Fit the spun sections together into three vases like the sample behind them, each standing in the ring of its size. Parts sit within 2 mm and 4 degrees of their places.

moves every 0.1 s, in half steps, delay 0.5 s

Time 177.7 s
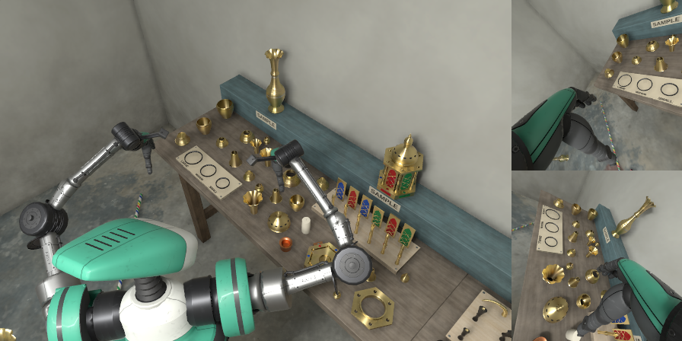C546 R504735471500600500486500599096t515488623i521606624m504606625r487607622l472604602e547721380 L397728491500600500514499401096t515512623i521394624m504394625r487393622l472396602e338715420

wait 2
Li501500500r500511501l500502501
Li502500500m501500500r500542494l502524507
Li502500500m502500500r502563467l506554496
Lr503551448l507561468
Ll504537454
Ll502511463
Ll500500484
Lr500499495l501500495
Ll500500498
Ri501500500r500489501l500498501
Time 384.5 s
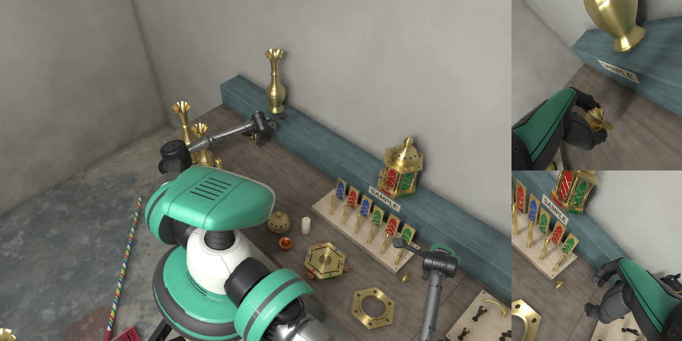C546 R606755394501600501560499580039t515520625i524574626m506574625r490540566l479539560e554722300 L482780565498600505539506408022t515473624i524435626m507438625r490458556l478458551e416740504

L473474463500536500500t501490498i499507498m499504498r500499499
L473472463500538500500
L475474463500538500500
L475474463501538502500t501489498
L473474463503538501500t501487497m500505498
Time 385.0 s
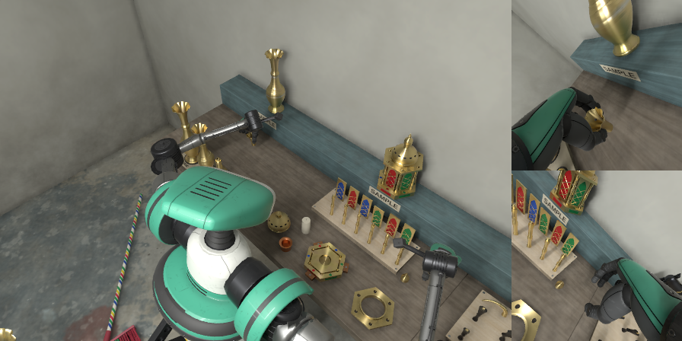C546 R606755394501600501560499580039t515520625i524574626m506574625r490540566l479539560e554722300 L479773561498600507524507403022t515473624i524435626m507438625r490458556l478458551e409737503

L473472463502538499500i499507498
L475472463500536500500
L475472463500536500500
L474474465500538500500e453458445
L474474465500538500500e457466444
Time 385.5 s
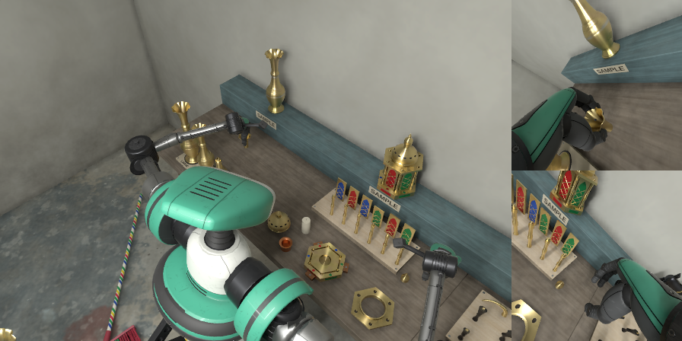C546 R606755394501600501560499580039t515520625i524574626m506574625r490540566l479539560e554722300 L472766551500600509490509401021t515473624i523436625m506438625r490457556l478458551e390727496

L474474465500538500500e461470444
L473474463501536502500e466472445
L473472463503536501500e470478445
L473474463502538499500
L474474465500538500500
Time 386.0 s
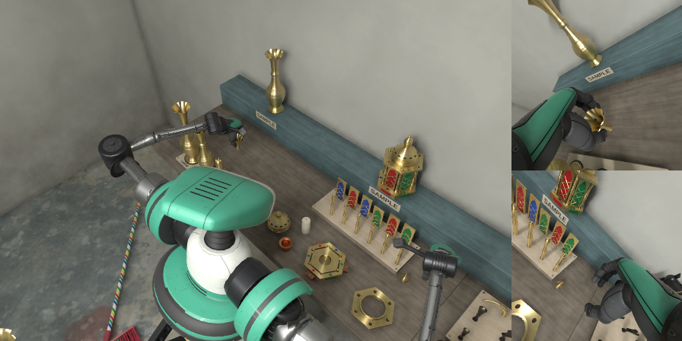C546 R606755394501600501560499580039t515520625i524574626m506574625r490540566l479539560e554722300 L465759542503600509457510410021t515473624i523436625m506438625r490457556l478458551e375713483

L474474465501538502500
L474474465501538502500
L474474465500538500500
L476476466500536500500
L477480468501536502500
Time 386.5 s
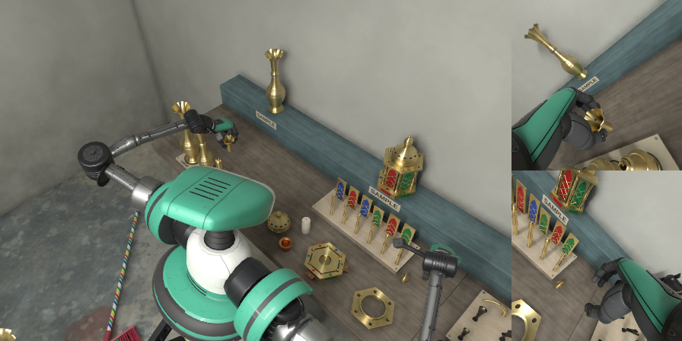C546 R606755394501600501560499580039t515520625i524574626m506574625r490540566l479539560e554722300 L458752531507599510428511432021t515473624i523436625m506438625r490457556l478458551e365706466

L482488477501530502500
L489498483500522500500
L491514488500512500500
L493524492
L496518495
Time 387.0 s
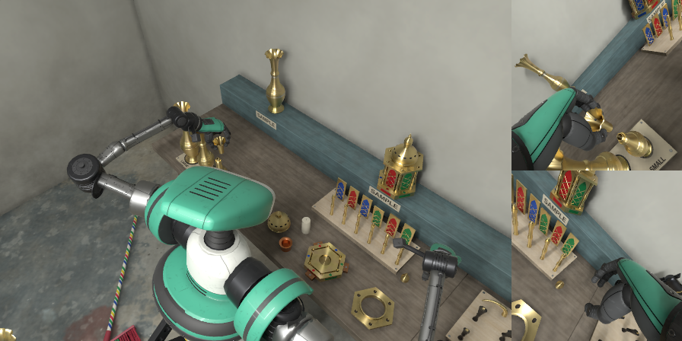C546 R606755394501600501560499580039t515520625i524574626m506574625r490540566l479539560e554722300 L452746523509599509411512457021t515473624i523436625m506438625r490457556l478458551e361709458

hold
L500500500
hold
L500500500
L500504500
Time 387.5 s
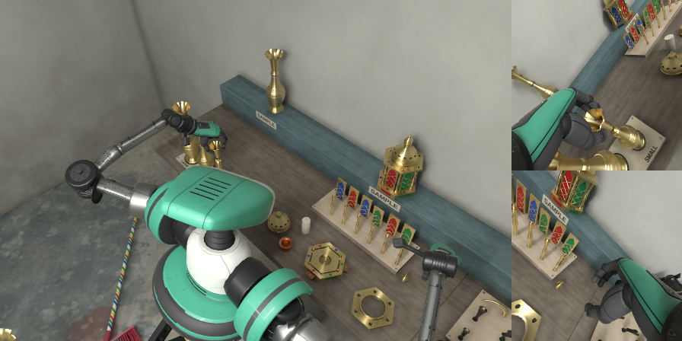C546 R606755394501600501560499580039t515520625i524574626m506574625r490540566l479539560e554722300 L449748519510599508406512470021t515473624i523436625m506438625r490457556l478458551e359712455

L500508500
L500512500
L499512498
L499510498
L500510500
L500508500
hold
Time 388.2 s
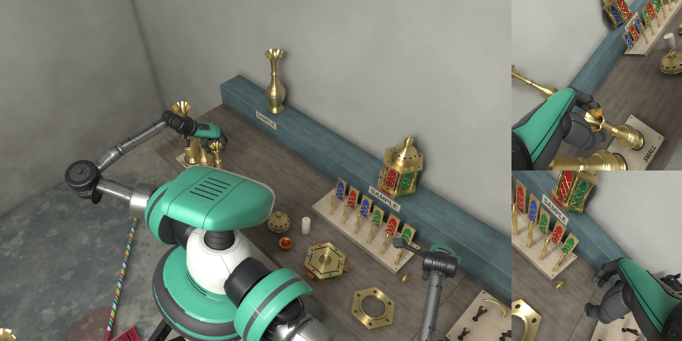C546 R606755394501600501560499580039t515520625i524574626m506574625r490540566l479539560e554722300 L449749519510599508406512469021t515473624i523436625m506438625r490457556l478458551e359712455

L500498500
hold
Lt500488497m500506498
L500500500
hold
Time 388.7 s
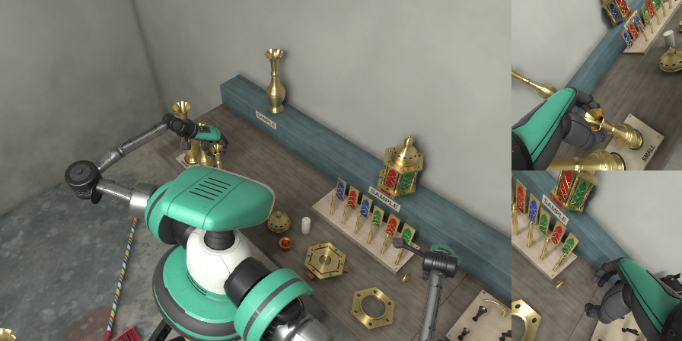C546 R606755394501600501560499580039t515520625i524574626m506574625r490540566l479539560e554722300 L449752519510599508406512469020t515473624i523436625m506438625r490457556l478458551e359712455

hold
Lt500492498i500504499m500504498
L500498500t500498500i500501500m500501500
Lt500501500i500499500m500499500
Lt500501500i500498500m500498500
Lt500501500i500498500m500498500
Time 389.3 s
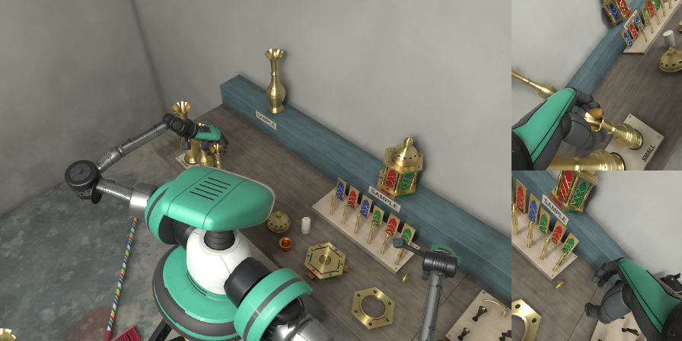C546 R606755394501600501560499580039t515520625i524574626m506574625r490540566l479539560e554722300 L449752519510599508406512469020t514473624i523437625m506438625r490457556l478458551e359712455

L499498498t500502500i500498500m500497500
Lt500507500i500493500m500491500r500501502l500501501
L500498500t501512500i500487500m500485500r500502506l501503503
Lt501516500i500483500m500482500r500501504l500501504
Lt501511500i500487500m500486500r500501503l500501503
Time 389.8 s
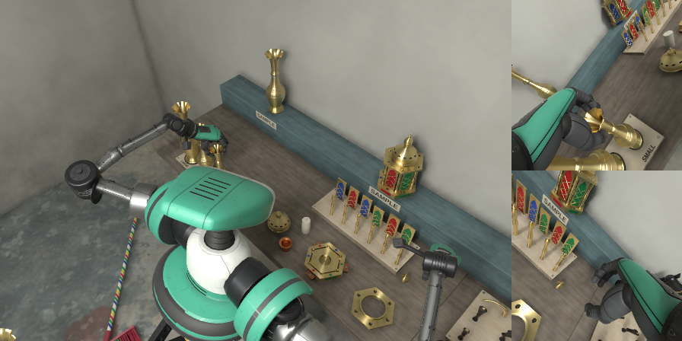C546 R606755394501600501560499580039t515520625i524574626m506574625r490540566l479539560e554722300 L449752519510599508406512469024t514475624i524434625m506437625r490457556l478458551e359712455

Lr500501505l501501505
Lt500502500
L500498500r500500504l501500504
L500494500
L500480500r500500501
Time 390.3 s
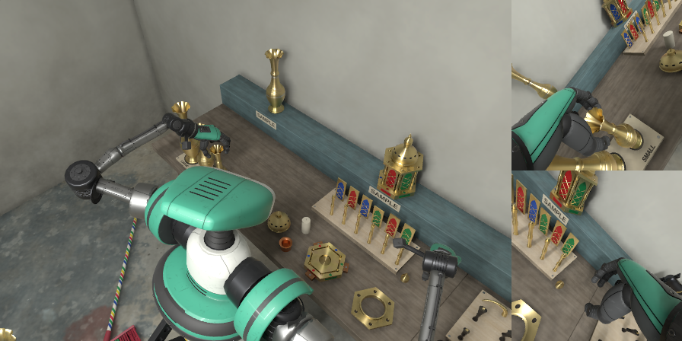C546 R606755394501600501560499580039t515520625i524574626m506574625r490540566l479539560e554722300 L449752519510599508406512469055t515489624i524419625m506419625r490459560l478460554e359712455

L497460499
L496438500
L490422497499502503500
L469418493498510505500
L446422489494520507500
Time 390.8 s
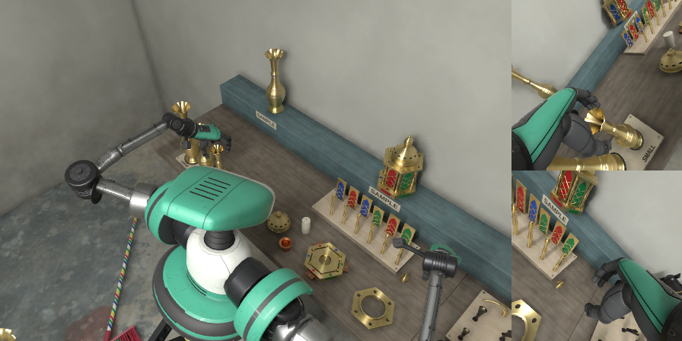C546 R606755394501600501560499580039t515520625i524574626m506574625r490540566l479539560e554722300 L449751519510599508406512469063t515493624i524414625m506414625r490460565l479461559e359712455

L430424486492524507500
L425424484493526509500
L427426483493524509500
L434434485495522508500
L453454488494518507500
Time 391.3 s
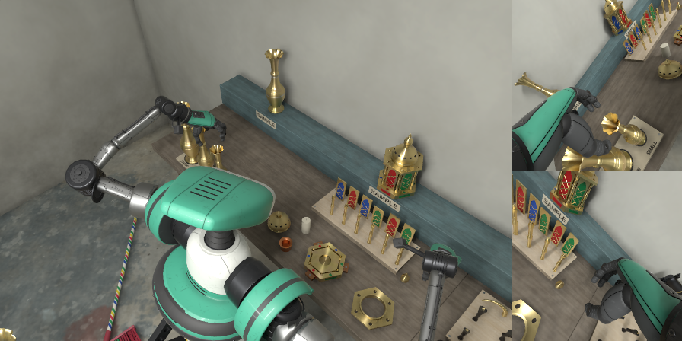C546 R606755394501600501560499580039t515520625i524574626m506574625r490540566l479539560e554722300 L444733518508599507404510474063t515493624i524414625m506414625r490460566l479461560e359712456

L469474493496512506500
L486490497
hold
L500500500
hold
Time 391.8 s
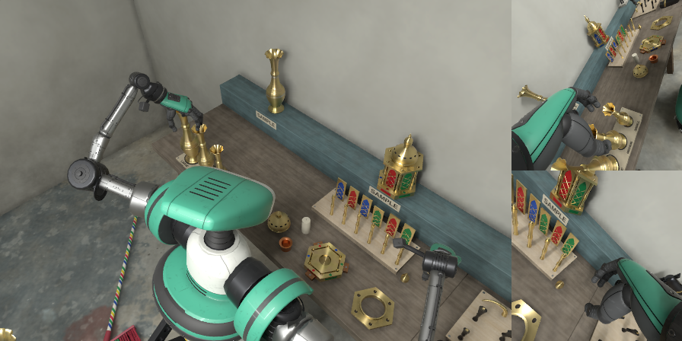C546 R606755394501600501560499580039t515520625i524574626m506574625r490540566l479539560e554722300 L426715514502600501400503495063t515493624i524414625m506414625r490460566l479461560e360712459

hold
hold
hold
hold
hold
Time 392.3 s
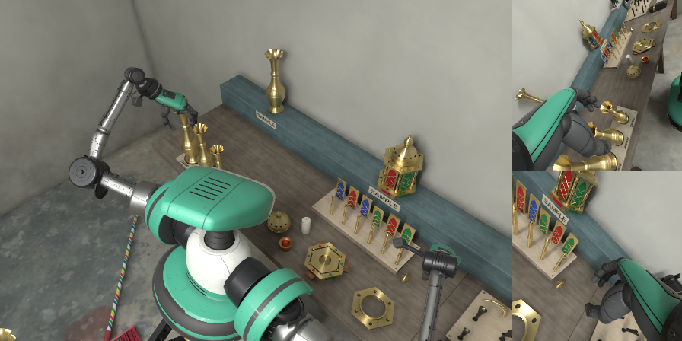C546 R606755394501600501560499580039t515520625i524574626m506574625r490540566l479539560e554722300 L423712513500600500400500498063t515493624i524414625m506414625r490460566l479461560e361712461

hold
hold
hold
hold
hold
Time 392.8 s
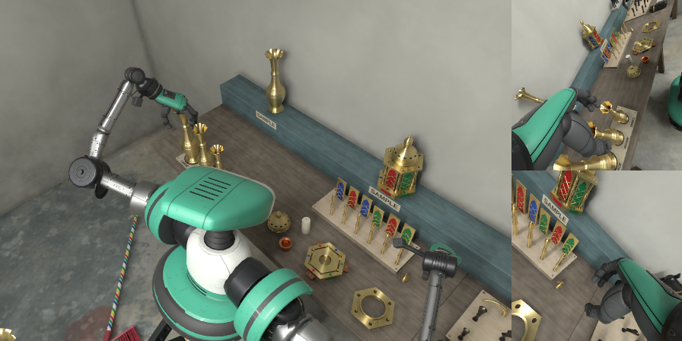C546 R606755394501600501560499580039t515520625i524574626m506574625r490540566l479539560e554722300 L423712513500600500400500498063t515493624i524414625m506414625r490460566l479461560e361712461

done
